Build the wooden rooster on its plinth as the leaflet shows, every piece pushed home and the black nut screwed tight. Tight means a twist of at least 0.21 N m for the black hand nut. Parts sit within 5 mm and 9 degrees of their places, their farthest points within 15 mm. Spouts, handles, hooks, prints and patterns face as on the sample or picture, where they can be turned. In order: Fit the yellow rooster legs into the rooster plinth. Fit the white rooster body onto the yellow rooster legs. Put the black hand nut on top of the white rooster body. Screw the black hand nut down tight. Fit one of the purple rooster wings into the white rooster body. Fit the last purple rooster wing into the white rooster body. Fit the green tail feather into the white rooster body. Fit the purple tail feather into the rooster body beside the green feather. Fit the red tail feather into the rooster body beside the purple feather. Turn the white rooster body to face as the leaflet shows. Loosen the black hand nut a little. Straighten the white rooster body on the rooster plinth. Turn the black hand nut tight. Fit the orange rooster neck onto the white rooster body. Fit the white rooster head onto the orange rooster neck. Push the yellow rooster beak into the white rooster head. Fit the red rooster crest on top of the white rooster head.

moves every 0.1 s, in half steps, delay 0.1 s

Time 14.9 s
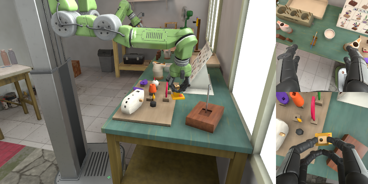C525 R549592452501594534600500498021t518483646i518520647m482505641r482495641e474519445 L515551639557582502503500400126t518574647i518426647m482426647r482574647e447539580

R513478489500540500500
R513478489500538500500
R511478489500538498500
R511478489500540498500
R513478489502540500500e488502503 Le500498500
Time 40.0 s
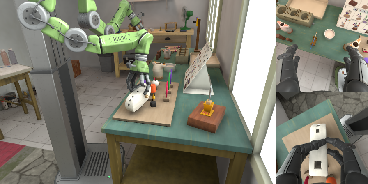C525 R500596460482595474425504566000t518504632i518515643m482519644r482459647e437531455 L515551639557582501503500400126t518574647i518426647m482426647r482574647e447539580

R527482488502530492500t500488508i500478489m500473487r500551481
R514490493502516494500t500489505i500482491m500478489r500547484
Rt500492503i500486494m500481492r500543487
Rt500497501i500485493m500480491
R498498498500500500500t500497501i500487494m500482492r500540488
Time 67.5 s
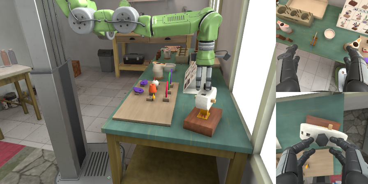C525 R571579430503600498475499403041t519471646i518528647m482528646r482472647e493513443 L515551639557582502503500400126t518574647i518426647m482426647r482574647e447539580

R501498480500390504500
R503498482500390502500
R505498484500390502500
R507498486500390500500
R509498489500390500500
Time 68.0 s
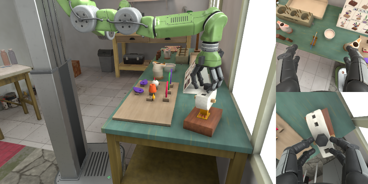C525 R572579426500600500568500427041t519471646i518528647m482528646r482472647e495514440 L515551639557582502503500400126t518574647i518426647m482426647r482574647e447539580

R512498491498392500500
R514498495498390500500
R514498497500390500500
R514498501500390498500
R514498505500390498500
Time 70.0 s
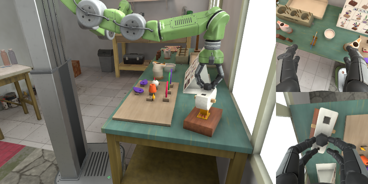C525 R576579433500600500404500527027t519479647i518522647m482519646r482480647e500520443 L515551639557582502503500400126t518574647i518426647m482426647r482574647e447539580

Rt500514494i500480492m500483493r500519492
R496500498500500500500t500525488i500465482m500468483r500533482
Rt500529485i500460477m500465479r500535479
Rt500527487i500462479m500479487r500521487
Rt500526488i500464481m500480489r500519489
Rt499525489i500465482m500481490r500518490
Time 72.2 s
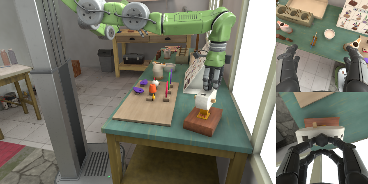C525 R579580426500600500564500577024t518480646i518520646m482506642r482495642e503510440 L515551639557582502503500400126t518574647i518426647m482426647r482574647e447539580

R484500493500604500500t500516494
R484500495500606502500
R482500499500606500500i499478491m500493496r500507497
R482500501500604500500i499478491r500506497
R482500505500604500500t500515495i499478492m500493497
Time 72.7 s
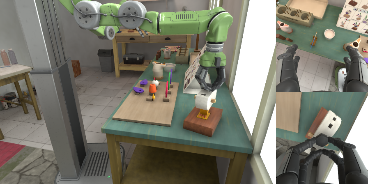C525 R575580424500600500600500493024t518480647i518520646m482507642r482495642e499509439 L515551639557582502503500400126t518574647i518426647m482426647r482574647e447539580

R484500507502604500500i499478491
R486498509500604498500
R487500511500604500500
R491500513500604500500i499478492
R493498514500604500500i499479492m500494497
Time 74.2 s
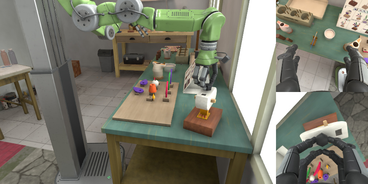C525 R572580432500600500423500436025t519480647i518521647m482507642r482494642e496504443 L515551639557582502503500400126t518574647i518426647m482426647r482574647e447539580

Ri498480493
Rt500514495i498480493
Ri498480493
Ri498480493
Rt500513495i498480493r500504498
Ri499481493m500496498
Ri499481493
Ri499481493
Rt500507498i499490497m500498499r500502499
Rt500499500i500499500m500499500r500500501
Ri500501500m500501500r500499500
R496500498t500499500i500502500m500502500r500498500
Rt500499500i500502500m500502500r500498500
Rt500498500i500503500m500503500r500497500
Rt500492499i500508500m500514502r500485502
Ri500506500m500516503r500483503
Rt500496500i500503500m500514503r500484503
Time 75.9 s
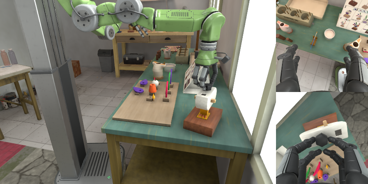C525 R572580432500600500423500436034t519475647i518525647m482512643r482489643e496504443 L515551639557582502503500400126t518574647i518426647m482426647r482574647e447539580

Rm500509502r500490502
hold
Rr500497501
hold
Rm500501500
R496498498500486500500
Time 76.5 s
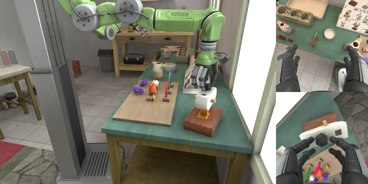C525 R572580432500600500423500436042t519471647i518529647m482527646r482472647e496504443 L515551639557582502503500400126t518574647i518426647m482426647r482574647e447539580

R492498494500460500500
R489498491500432500500
R491498486500408498500
R493498484500394498500
R493498482500388500500
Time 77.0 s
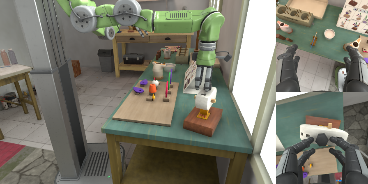C525 R571580430501600500468500405042t519471647i518529647m482528646r482472647e495506442 L515551639557582502503500400126t518574647i518426647m482426647r482574647e447539580

R497498482500388500500
R501498482500388500500
R505498484500388500500
R507498486498390498500
R509500487500390498500
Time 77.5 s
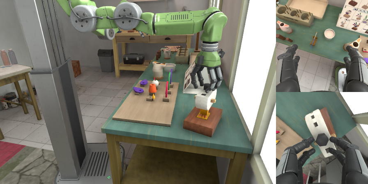C525 R571579426500600500563500422042t519471647i518529647m482528646r482472647e495509440 L515551639557582502503500400126t518574647i518426647m482426647r482574647e447539580

R511498489500390500500
R514496493500390500500
R514498497500390500500
R514498499500390498500
R514498503500390498500
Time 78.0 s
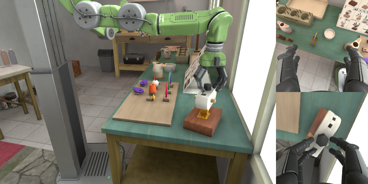C525 R575579424500600500600500509042t519471647i518529647m482528646r482472647e499510439 L515551639557582502503500400126t518574647i518426647m482426647r482574647e447539580

R512498507498390498500
R511498509498390500500
R507500512500388500500
R507498514500388500500
R503498516500390500500
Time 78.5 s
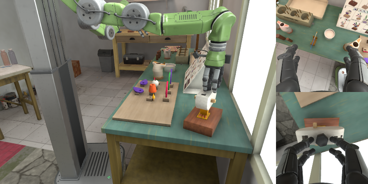C525 R579579427500600500546500589042t519471647i518529647m482528646r482472647e502510440 L515551639557582502503500400126t518574647i518426647m482426647r482574647e447539580

R499498516500390498500
R495498516500390498500
R491498515500390500500
R489498513500390500500
R487500513500390500500
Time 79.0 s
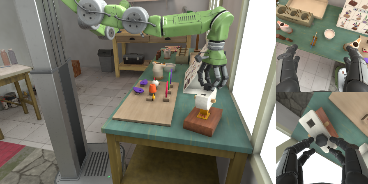C525 R579579431500600500451500587042t519471647i518529647m482528646r482472647e502513442 L515551639557582502503500400126t518574647i518426647m482426647r482574647e447539580

R487500511500398500500t500506500i500493500m500495500r500506500
R486498507500416500500t500512500i500488500m500489500r500511500
R490498503500444500500t500505499i500492498m500493499r500507499
R492500500500474500500t500516494i500476491m500477492r500524491
R496498500t499527486i500463479m500465481r500536480
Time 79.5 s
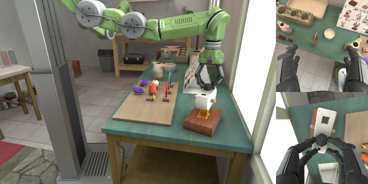C525 R576579433500600500406500533028t519478647i518521647m482520646r482480646e500518443 L515551639557582502503500400126t518574647i518426647m482426647r482574647e447539580

Rt499534482i500456472m500460474r500540474
R498496498500500498500t500533482m500472481r500527481
Rt500534482i500455472m500472482r500528482e504518502
Ri500456472m500473483r500527483e506516502
Rt500533483i500456473r500526483
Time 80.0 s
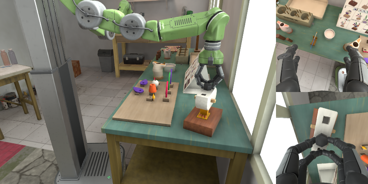C525 R576580433501600500405501532023t518480646i518519646m482505640r482496640e499519443 L515551639557582502503500400126t518574647i518426647m482426647r482574647e447539580

Rt500532484i500457474m500474484r500525484
R496496500t500531485i500458476r500524485
R498496500500504500500t500529486i500460477m500476486r500523486
R500496498500526500500i500461478m500477486r500522486
R504496496500554500500t500528487i500462479m500479487r500521487
R508498492500582500500t500527487i500463480m500479488r500520488
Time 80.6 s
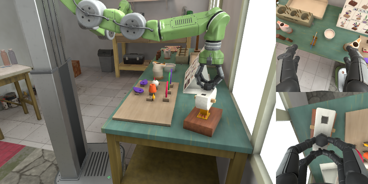C525 R577580433501600500410500544023t518480646i518519646m482505641r482496641e499519443 L515551639557582502503500400126t518574647i518426647m482426647r482574647e447539580

R507498490500600500500t500527488i500463481m500480489
R507498486500608500500t500526488i500464481r500519489
R505498484500610500500
R501498482500610500500i499464482m500481489
R497498482500610500500t500525489i499465482r500518490
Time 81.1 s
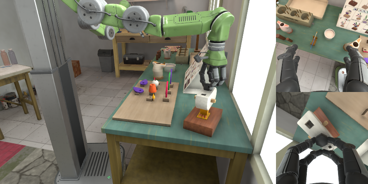C525 R579580430500600500479500598024t518480646i518519646m482506641r482495641e502513442 L515551639557582502503500400126t518574647i518426647m482426647r482574647e447539580

R493498482500610500500
R491498482500610500500e498496492
R487498485500610500500i499466483m500482490
R485498487500610500500
R481498489502612500500
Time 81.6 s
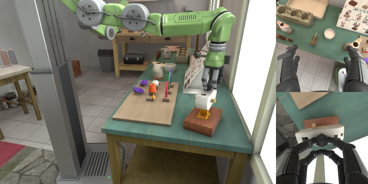C525 R578580426500600500570500571024t518480646i518520646m482506641r482495641e502511440 L515551639557582501503500400126t518574647i518426647m482426647r482574647e447539580

R479498491502610500500
R480498495500610500500t500524489i499466483m500483490r500517490
R480498499500610500500t500523490i499466484
R480498503500610500500i499466484r500516491
R480498505502610500500i499466484m500483491
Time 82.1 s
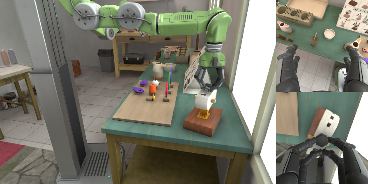C525 R574580424501600500598499480024t518480646i518520646m482506641r482495641e498510439 L515551639557582502503500400126t518574647i518426647m482426647r482574647e447539580

R482498507502610500500i499466483
R485498511502610500500i499466483m500484491
R487498513500610502500i499467483
R489498515500612502500i499467484
R493498516502610500500i498467484
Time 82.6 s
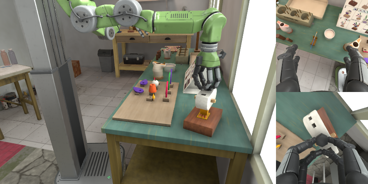C525 R571580427500600500537500407024t518480646i518520646m482506641r482495641e495506441 L515551639557582502503500400126t518574647i518426647m482426647r482574647e447539580

R495498516502610500500i498467484
R499498516500610500500t500522490i498467484
R501498516500608500500i498467484r500515491
R503498512500592500500t500522491i498467484r500515492
R502498508502572500500i498467484
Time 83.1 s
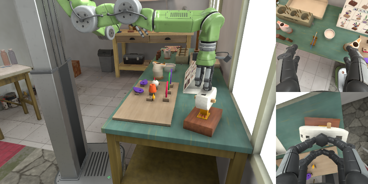C525 R571580431500600500444500417024t518480646i518520646m482506641r482495641e495505443 L515551639557582502503500400126t518574647i518426647m482426647r482574647e447539580

R500498504502542500500t500523490i498467483
Ri498467484
Ri498468485m500485492
Rt500523491i498468485
R496498500t500517493i498476489m500489494r500511494
Rt500506498i499491497m500496498r500504498
Rt500499500i500501500m500501500r500499500
Rt500499500i500501500m500501500r500499500
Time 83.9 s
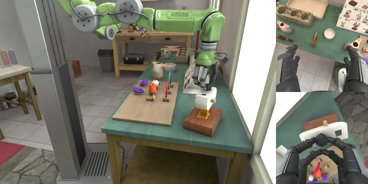C525 R572580432500600500425500434026t518478646i518521646m482507642r482494642e496504443 L515551639557582502503500400126t518574647i518426647m482426647r482574647e447539580

Rt500498500i500501500m500501500r500498500
Rt500498500i500502500m500502500r500498500
Rt500495500i500505500m500508501r500492501
Rt500493500i500507500m500515503r500484503
Rt500496500i500505500m500516504r500483504
Rt500499500m500513503r500487503
Rr500492502
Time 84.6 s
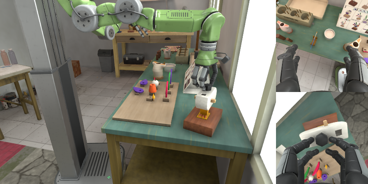C525 R572580432500600500425500434041t518471647i518528647m482520645r482480644e496504443 L515551639557582502503500400126t518574647i518426647m482426647r482574647e447539580

Rm500504501
hold
hold
R496498498500496500500m500501500
R494498496500474500500
R492498492500446498500
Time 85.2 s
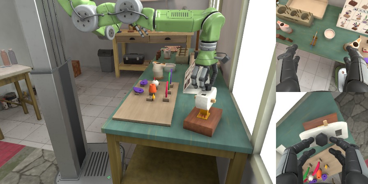C525 R572580432500600500425500433041t518472647i518528647m482527646r482473646e496504443 L515551639557582502503500400126t518574647i518426647m482426647r482574647e447539580

R491498488500418498500
R491498484500398500500
R493498480498390500500
R497498480500390500500
R501500482500388500500
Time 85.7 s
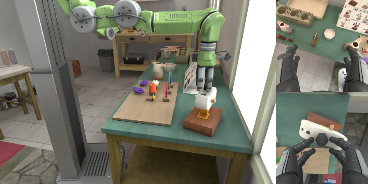C525 R570580429500600500489500401041t518472647i518528647m482528646r482473646e494508442 L515551639557582502503500400126t518574647i518426647m482426647r482574647e447539580

R503500484500388500500
R505498486500388498500
R509498487500390498500
R511498489500390500500
R514498491498390500500
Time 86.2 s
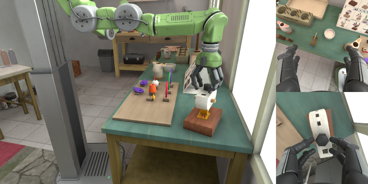C525 R572580425501600500578500438041t518472647i518528647m482528646r482473646e496511440 L515551639557582502503500400126t518574647i518426647m482426647r482574647e447539580

R514498495498390500500
R514498499500390500500
R512498501500390500500
R512498505500390498500
R511498509500390498500
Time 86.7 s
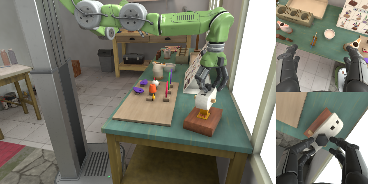C525 R576580424500600500595500531041t518472647i518528647m482528646r482473646e501510439 L515551639557582502503500400126t518574647i518426647m482426647r482574647e447539580

R509498512500390500500
R507498512500390500500
R505498514500390500500
R501498516500388500500
R497498516500390498500
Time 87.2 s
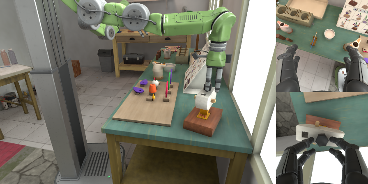C525 R579580427500600500526500597041t518472647i518528647m482528646r482473646e503511440 L515551639557582502503500400126t518574647i518426647m482426647r482574647e447539580

R493498516500390498500
R489500515500390500500
R487498513500390500500
R487498511500392500500t500503500i500497500m500498500r500502500
R486500509500408500500t500508500i500492500m500492500r500508500
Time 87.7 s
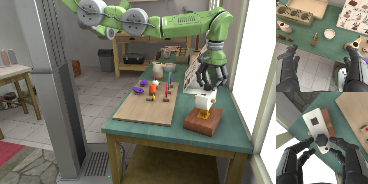C525 R578579432500600500433500575041t518472647i518528647m482528646r482473646e501515442 L515551639557582502503500400126t518574647i518426647m482426647r482574647e447539580

R488498505500428500500t500504500i500498500m500498500r500502500
R490500503500458500500t500510497i500485496m500485496r500514496
Rt500521491i500469487m500469487r500530487
Rt500532483i500456474m500456474r500544474
Rt500534481i500456471m500464475r500536476
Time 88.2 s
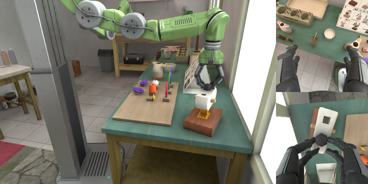C525 R576580433500600500405500530025t518479646i518520645m482513643r482487643e499519443 L515551639557582502503500400126t518574647i518426647m482426647r482574647e447539580

Rt500536481i500455471m500471480r500529481
Rt500535481m500471481
hold
R496496498
Rt500534482
Rt500533483i500456472m500472481r500527482
R498496498500514498500
R502496496500540498500t500532484i500457474m500473483r500526483
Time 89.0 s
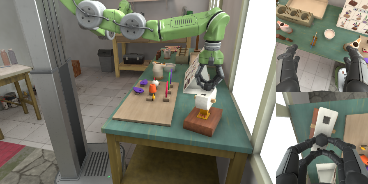C525 R576580433500600500405500531023t519480645i518519645m482505640r482495640e499519443 L515551639557582502503500400126t518574647i518426647m482426647r482574647e447539580

R506498494500570500500
R507498490500592500500
R507498488500606500500t500531484i500458475m500475483r500525484
R505498484500610500500t500530485i500459476m500475484
R503498482500610500500m500476484r500524485
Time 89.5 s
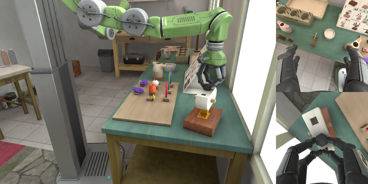C525 R579580431501600500450500587023t518480645i518519645m482505641r482495640e501515442 L515551639557582502503500400126t518574647i518426647m482426647r482574647e447539580

R499498482500610500500i500460477
R495498482500612500500
R491498482502612500500
R489498483502612500500e498494492
R485498485500610500500t500529486m500477485r500523485
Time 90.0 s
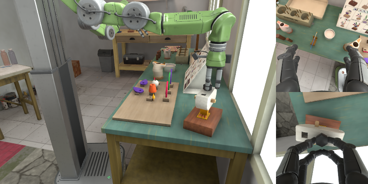C525 R579580427501600500546499589023t518480645i518520645m482505641r482495640e503509440 L515551639557582502503500400126t518574647i518426647m482426647r482574647e447539580

R483498489500610500500
R481498491500612500500
R482498493502602500500e488502499
R484498497502584500500i500461478m500478486r500522487
R488498499500556500500
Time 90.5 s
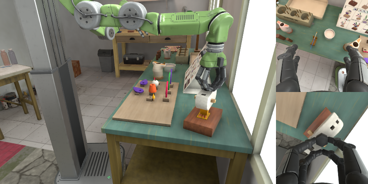C525 R576580424501600500599499514023t518480645i518520645m482505641r482495640e500509439 L515551639557582502503500400126t518574647i518426647m482426647r482574647e447539580

R492498498500528500500
hold
Rt500528487
hold
R494498500500510500500
R492498500500532500500i500461479
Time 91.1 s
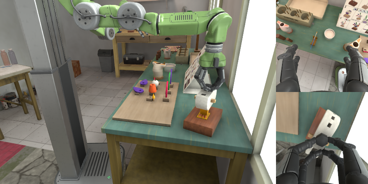C525 R575580424501600500600499495023t518480645i518520645m482505641r482495641e499510439 L515551639557582502503500400126t518574647i518426647m482426647r482574647e447539580

R488498501500556500500
R484498503500576500500t500527487i500462479m500479487r500521487
R484498505500586500500
R484500507502590500500t501526488i500463480m500480488r500520488
R486498509502584500500
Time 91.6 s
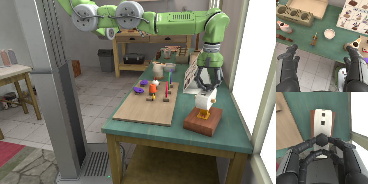C525 R573580425501600500584499446024t518480646i518520646m482505641r482495641e497508440 L515551639557582502503500400126t518574647i518426647m482426647r482574647e447539580

R488498509500570500500
R492498506500548500500
R496498502500522500500t499525489i499464481m500481489r500519489
hold
hold
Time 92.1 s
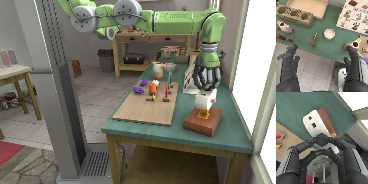C525 R571580427501600500545500411024t519480646i518520646m482505641r482495641e495506441 L515551639557582502503500400126t518574647i518426647m482426647r482574647e447539580

R494500502500522500500
R494500506502546500500
R495500510502568500500
R495498512500582500500
R497498512500590500500
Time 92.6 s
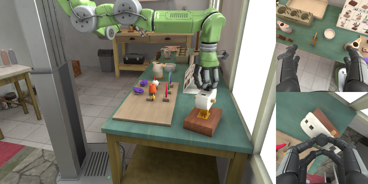C525 R571580427500600500525500403024t518480646i518520646m482505641r482495641e495505441 L515551639557582502503500400126t518574647i518426647m482426647r482574647e447539580

R499500512500588500500
R501498510500576500500
R500498508500560500500
R498498504502534500500t501525489i499465482m500482489r500518490
hold
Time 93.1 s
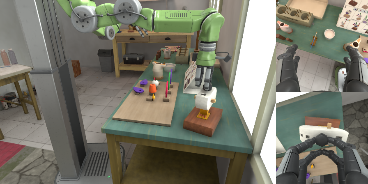C525 R571580431500600500450500413024t518480646i518520646m482505641r482495641e495505443 L515551639557582502503500400126t518574647i518426647m482426647r482574647e447539580

R496498498500502500500
hold
hold
Rt500519493i499473488m500486493r500514493
Rt500507498i500490497m500495498r500505498
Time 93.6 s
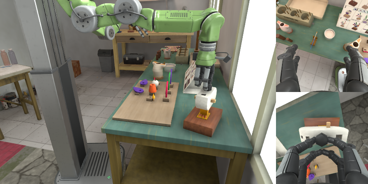C525 R571580431500600500445500416025t519479646i518520646m482505642r482494641e495505443 L515551639557582502503500400126t518574647i518426647m482426647r482574647e447539580

Rt500499500i500501500m500501500r500499500
Rt500499500
R498500500t500499500i500502500m500501500r500499500
Rt500499500i500502500m500502500r500498500
Rt500495499i500506500m500508501r500492501
Rt500492500i500508500m500516503r500485503
Rt500494500i500505500m500516504r500484504
Rt500499500m500513503r500487503
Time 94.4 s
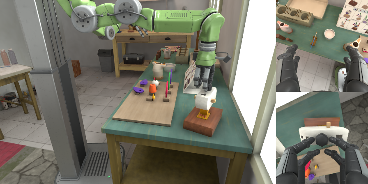C525 R571580431500600500445500416040t519472646i518528646m482517644r482483643e495505443 L515551639557582502503500400126t518574647i518426647m482426647r482574647e447539580

Rm500508502r500492502
Rr500495501
Rr500497501
hold
R496498498500496500500m500501500
R496498494500474500500
